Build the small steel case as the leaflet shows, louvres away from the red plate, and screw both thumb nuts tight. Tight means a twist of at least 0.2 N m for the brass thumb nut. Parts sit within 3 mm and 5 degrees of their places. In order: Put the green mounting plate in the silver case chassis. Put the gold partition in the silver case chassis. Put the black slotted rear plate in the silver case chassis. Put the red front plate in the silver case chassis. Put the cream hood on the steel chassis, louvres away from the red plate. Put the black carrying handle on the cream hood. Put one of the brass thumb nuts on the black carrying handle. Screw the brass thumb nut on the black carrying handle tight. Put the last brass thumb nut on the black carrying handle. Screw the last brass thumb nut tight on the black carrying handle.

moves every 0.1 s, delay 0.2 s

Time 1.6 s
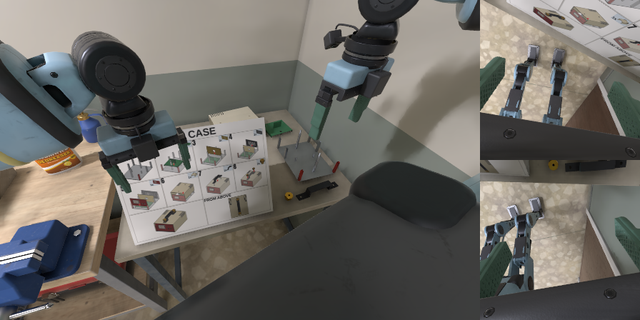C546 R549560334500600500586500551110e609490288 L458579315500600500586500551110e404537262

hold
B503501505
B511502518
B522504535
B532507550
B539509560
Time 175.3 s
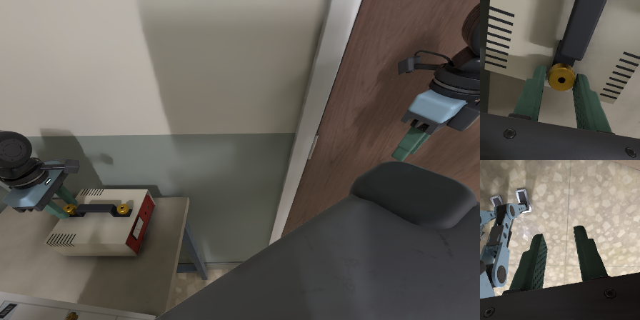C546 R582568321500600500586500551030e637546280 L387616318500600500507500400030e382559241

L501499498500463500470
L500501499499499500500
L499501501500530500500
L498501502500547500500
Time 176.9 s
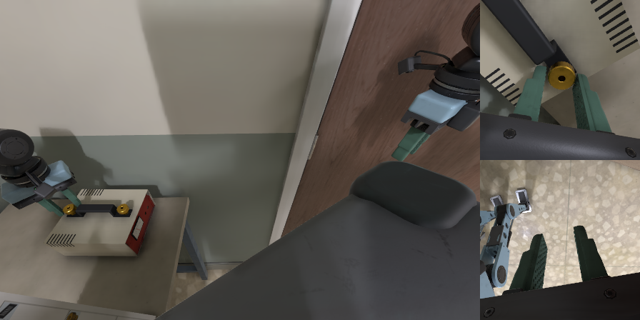C546 R582568321500600500586500551030e637546280 L387616319500600500431500428030e382558242

L500500498500442500500
L500500497500443500500e498501497
L500500497500444500500
L501500498500444500500
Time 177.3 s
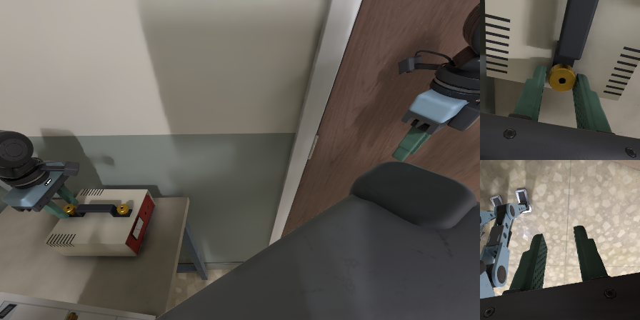C546 R582567321500600500586500551030e637546280 L387616318500600500510500400030e382559241

L502500499500450500470
L501500500500484500500e500498499
L499500500500520500500
L498501501500542500500
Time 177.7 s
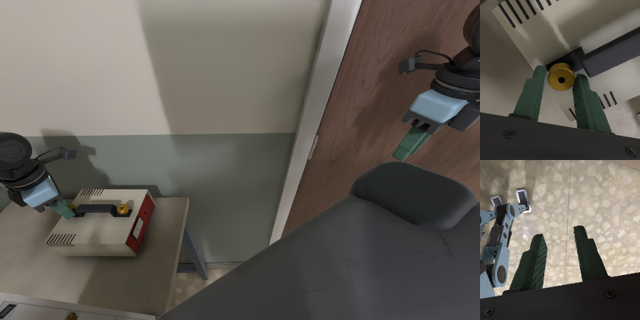C546 R582567321500600500586500551030e637546280 L387616317500600500574500432030e381560240

L498501502500552500500
L499500502500555500500
L499500503500556500500e501495503
L500500503500557500500
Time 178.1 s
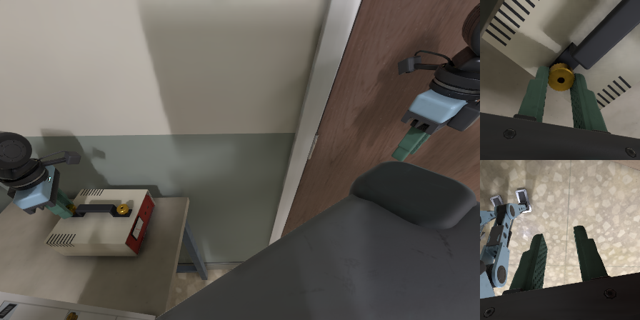C546 R582568321500600500586500551030e637546280 L387616318500600500548500412025e381559241

L500500503500558500500
L500500503500558500500
L501500502500557500500e501496503
L501500502500539500500
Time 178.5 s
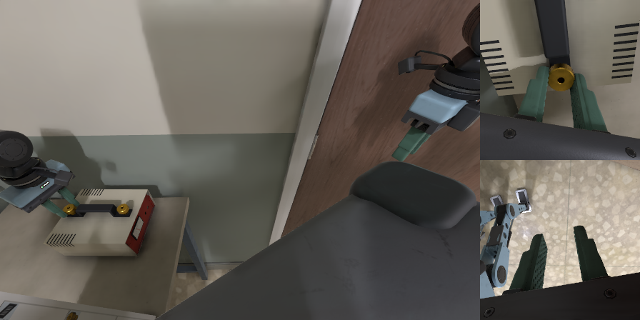C546 R582567321500600500586500551030e637546280 L387616319500600500455500411025e382558242

L500500501500515500500
hold
hold
L499500501500484501515
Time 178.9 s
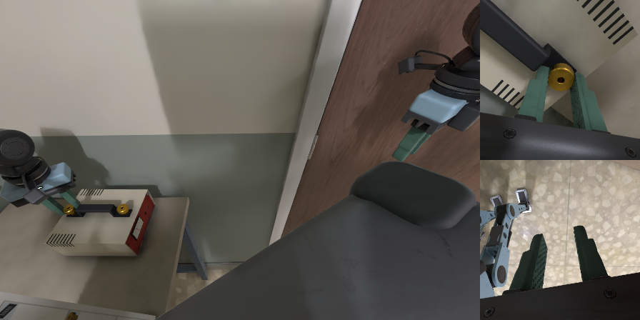C545 R582567321500600500586500551030e637546280 L387616319501600500414500449025e382557242

L498500500500467501505
L499501499500454500500
L499500498501446500500e499501498
L499500498500443500500
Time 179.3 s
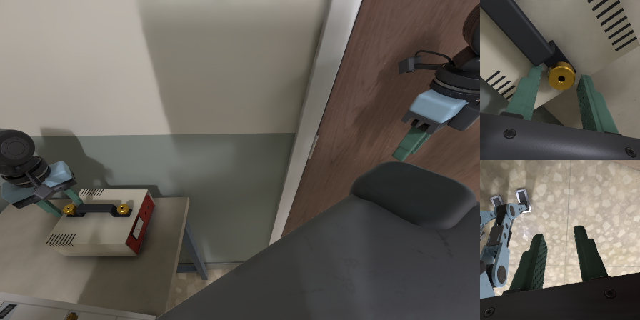C546 R582567321500600500586500551030e637546280 L387616319500600500428500430039e382557242

L500500498500443500500
R500501500500499500500 L501502497500444500500e498502498
L500499498500445500500
L500499498500445500500
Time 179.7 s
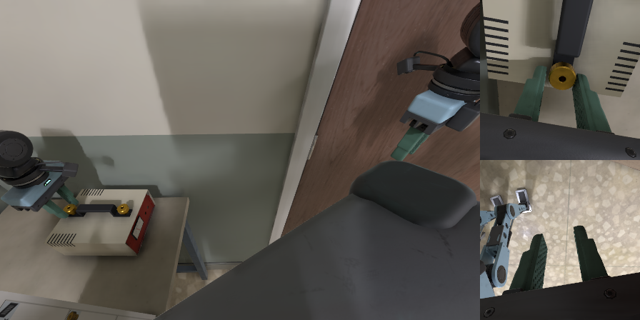C545 R582568322500600500586500551030e637546280 L386617319500600500504500400030e382559242

L502500498500445500470
L501500499500472500500
L499500501500511500500
L498500502500538500500e499495501
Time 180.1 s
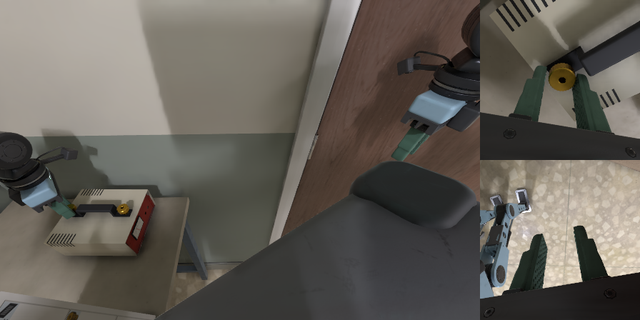C546 R582568321500600500586500551030e637546280 L387616317500600500576500435026e381560241

L498500502500550500500
L499500503500555500500
L499500503500556500500
L500500503500557500500e502496503
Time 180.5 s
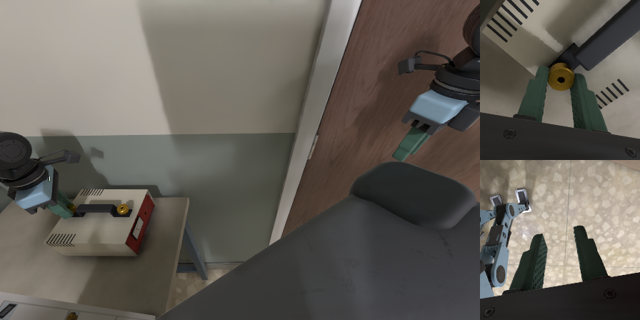C546 R582567321500600500586500551030e637546280 L387616318500600500544500410025e381559241

L500500503500558500500
L500500503500558500500
L501500503500558500500
L501500502500546500500e501496502
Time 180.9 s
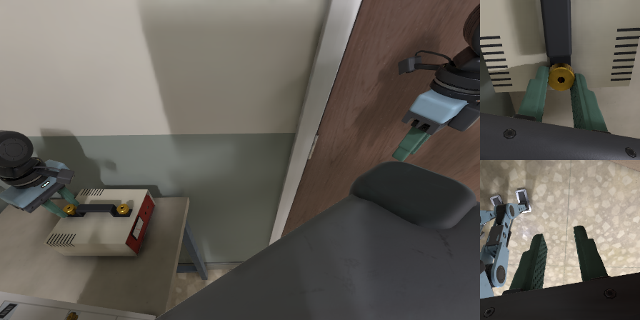C546 R582568321500600500586500551030e637546280 L387616319500600500460500408025e382558242

L500500502500522500500
L500500501
hold
hold
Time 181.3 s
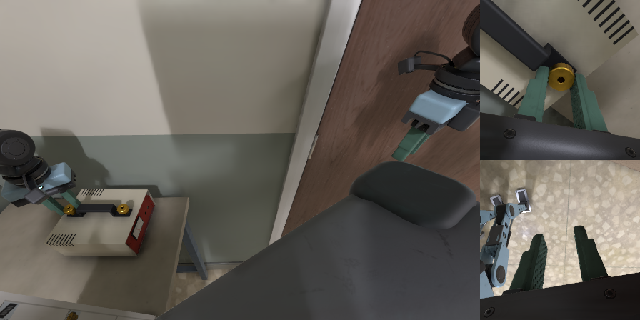C545 R582568321500600500586500551030e637546280 L387616319500600500414500449025e382557243

L499500501500484500515
L498500500500467500505
L499500499500454500500
L499500498500446501500
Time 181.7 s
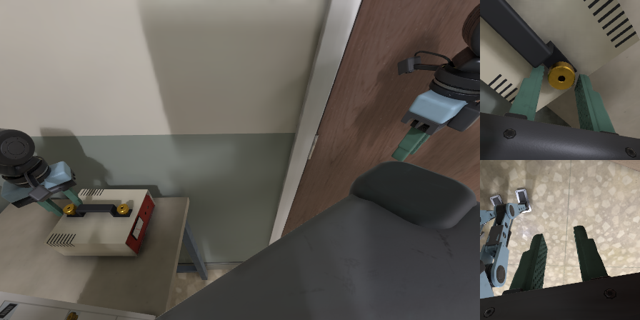C546 R582568321500600500586500551030e637546280 L387616319500600500423500436037e382557242

L499501497500444500500e498500498
L500500497500444500500
L500499498500444500500
L501501498500445500500
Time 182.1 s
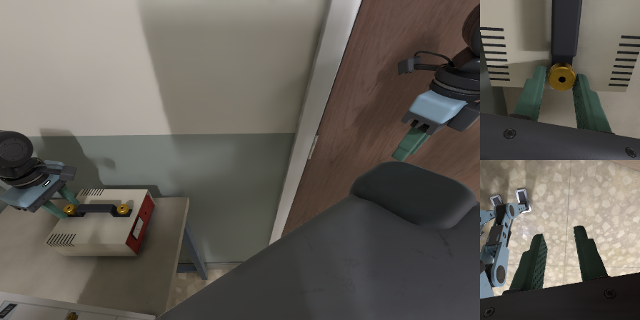C546 R582568321500600500586500551030e637546280 L386616318500600500493500400030e382558242

L501500498500444500500e498501498
L501500498500445500470
L500500499500472500500
L499500501500511500500
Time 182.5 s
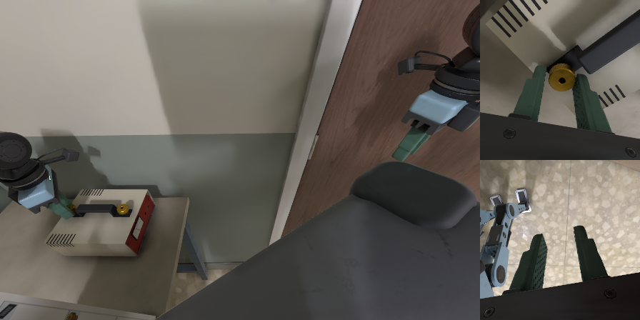C546 R582567321500600500586500551030e637546280 L387616317500600500569500428030e381559240

L498500502500538500500
L498500503500550500500
L498500503500555500500e501495502
L499500503501557500500
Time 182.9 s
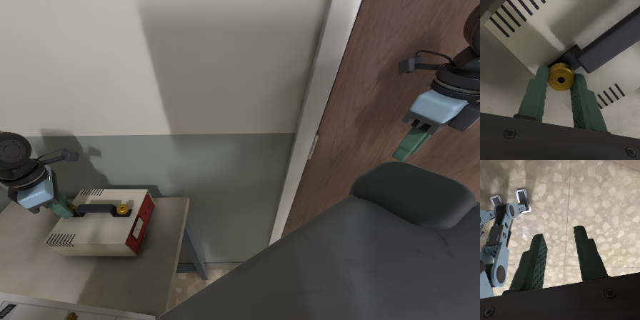C546 R582567321500600500586500551030e637546280 L387616317500600500553500415025e381559240

L499500503501558500500
L500500503500559500500
L501500503500559500500e502495503
L502500502500559501500
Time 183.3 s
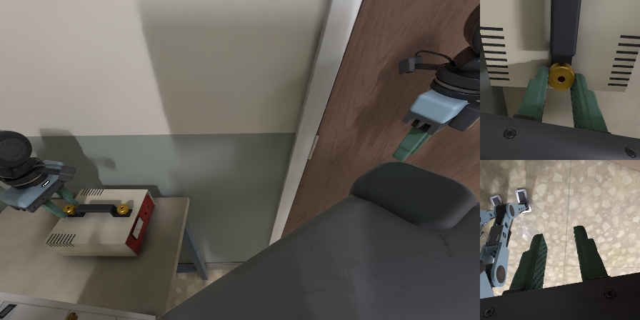C546 R582567321500600500586500551030e637546280 L387616318501600500471500404026e382558241

L502500502500546500500
L501500501500523500500
hold
hold
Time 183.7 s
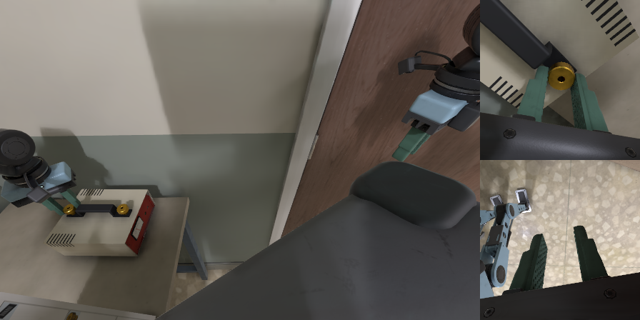C546 R582568321500600500586500551030e637546280 L387616319500600500415500448026e383557242

L499500500500484500514
L499499499500467500505
L499499498500454500500e498500498
L499500498500446500500
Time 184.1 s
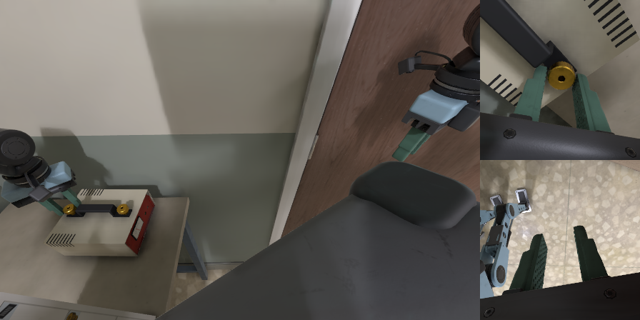C546 R582567321500600500586500551030e637546280 L387616319500600500419500442029e383557242

L499501498500444500500
L500500498500444500500e499501497
L500500497500444500500
L500500497500444500500
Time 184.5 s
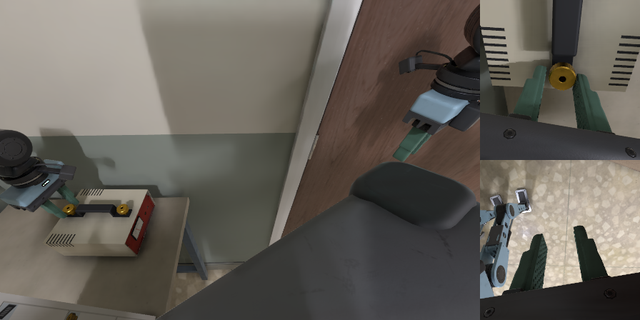C546 R582567321500600500586500551030e637546280 L387616318500600500492500400030e382558241

L501501497500444500500e499502498
L501500498500446500470
L501499500500473500500
L500501501500510500500
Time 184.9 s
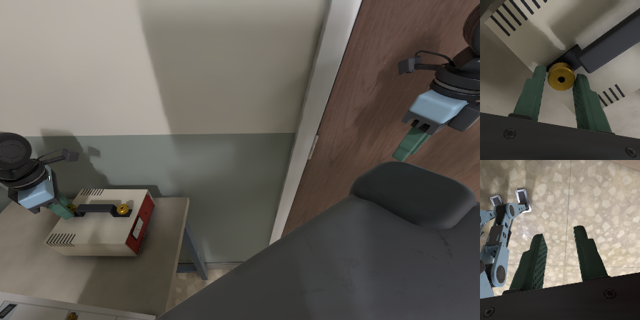C546 R582568321500600500586500551030e637546280 L387616318500600500569500428028e381559240

L499501502500537500500
L498501502500551500500
L498500502500555500500e500495502
L499500502500556500500
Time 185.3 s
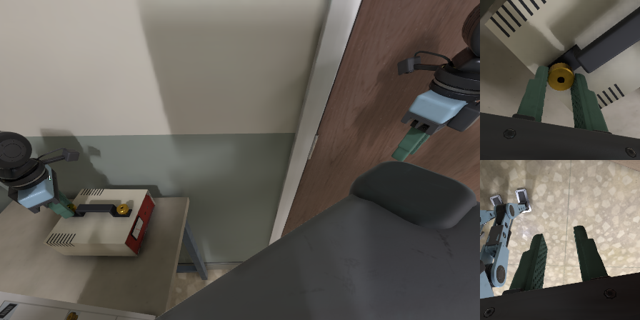C546 R582568321500600500586500551030e637546280 L387616318500600500552500415026e381559241

L500500503500557500500
L501500503500558500500
L501500502500559500500e501496502
L502500502500560500500
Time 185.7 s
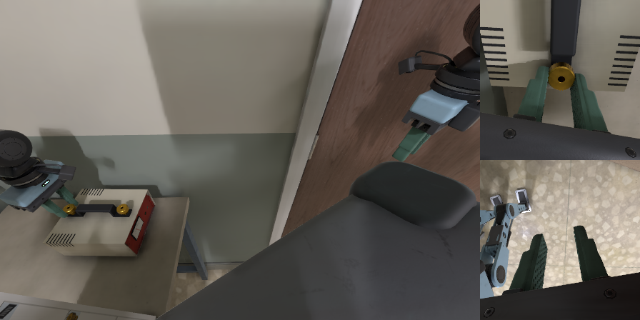C546 R582567321500600500586500551030e637546280 L386616319500600500471500404025e382558242

L502500501500546500500
L501500501500523500500
hold
hold
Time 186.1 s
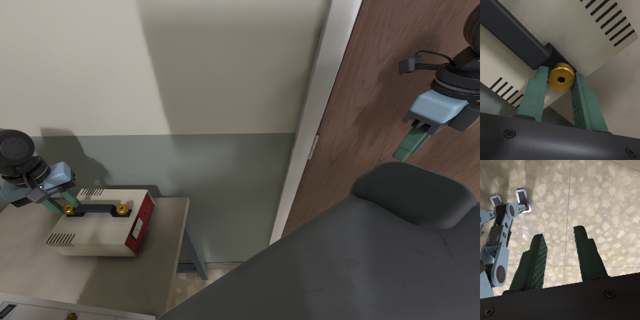C546 R582567321500600500586500551030e637546280 L387616319500600500416500445026e382557242

L499500500500484500514
L498499500500467500505
L498499499500454500500e499499498
L499500498500446500500
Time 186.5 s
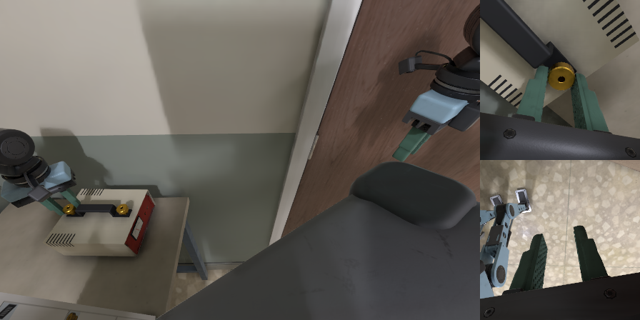C546 R582567321500600500586500551030e637546280 L387616319500600500423500436034e383557242

L499500498500443500500
L500501498500448500466
L500501499500480500500e499498499
L500500501500517500500
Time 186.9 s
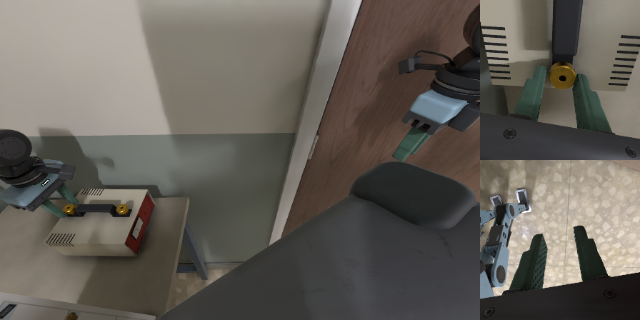C546 R582567321500600500586500551030e637546280 L386616319500600500491500400026e382558242

R500500501 L501500502500542501500
L501500503500554500500
L501500502500558500500
L502500502500556500500e501496502
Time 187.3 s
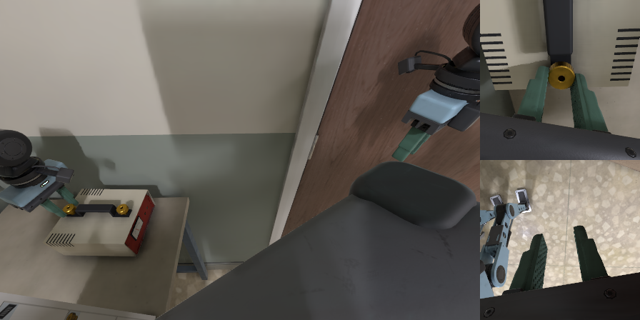C546 R582567321500600500586500551030e637546280 L386616319500600500462500407026e382557242

L502500501500537500500
L501500500500515500500
L500500500
hold
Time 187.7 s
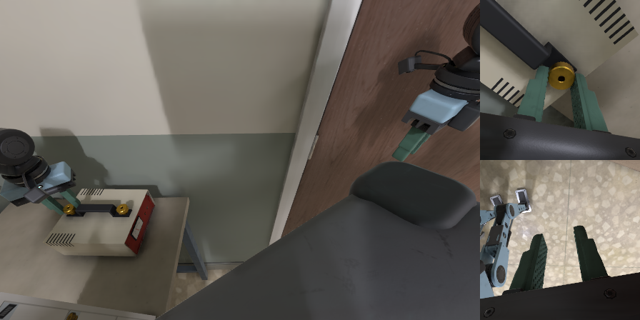C546 R582567321500600500586500551030e637546280 L387616319500600500414500449025e383557243

L500500500500500500515
L500500500500500500505
hold
L502496501
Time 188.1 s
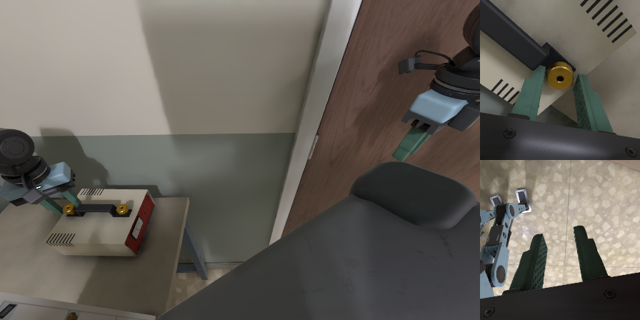C546 R582567321500600500586500551030e637546280 L386616319500600500414499450037e382557242

L500489501
L500474501
L500462500
L500454499
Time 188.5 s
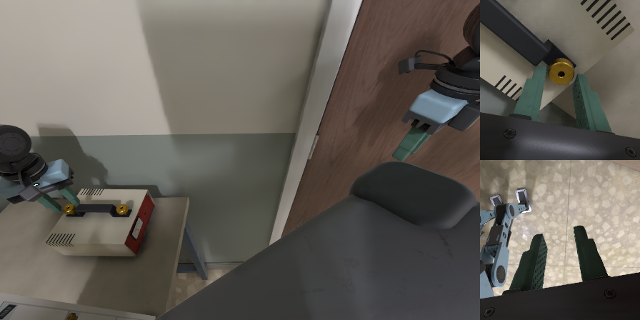C546 R582567321500600500586500551030e637546280 L387612320500600500413500450030e382556242

L501454499
L500463500
L500475500e502485502
L500487500
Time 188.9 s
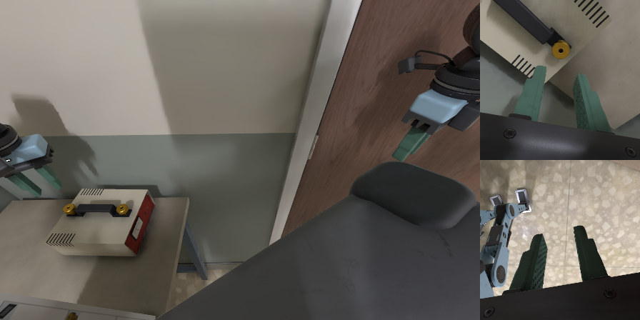C546 R582567321500600500586500551030e637546280 L387593320500600500413500450030e382548243

hold
hold
hold
hold
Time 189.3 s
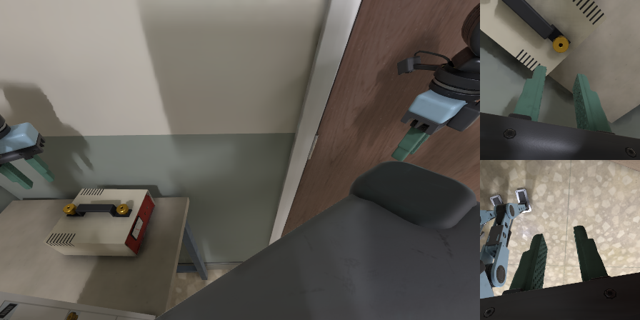C546 R582568321500600500586500551030e637546280 L387588320500600500413500450030e382544243

hold
hold
hold
hold
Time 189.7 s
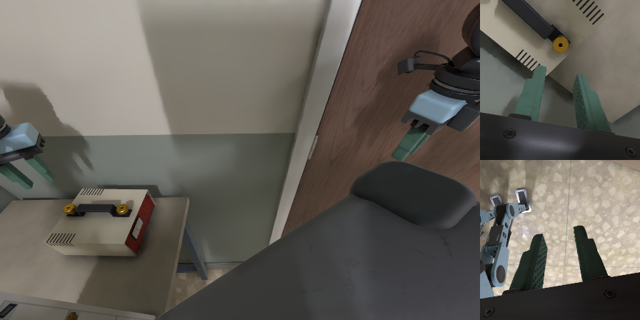C546 R582568321500600500586500551030e637546280 L387588320500600500413500450030e382544243

hold
hold
hold
hold
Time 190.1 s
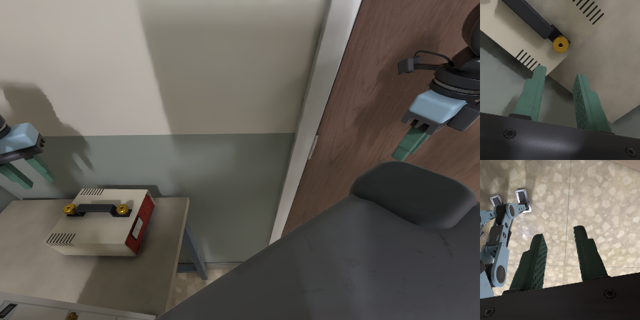C546 R582568321500600500586500551030e637546280 L387588320500600500413500450030e382544243

done
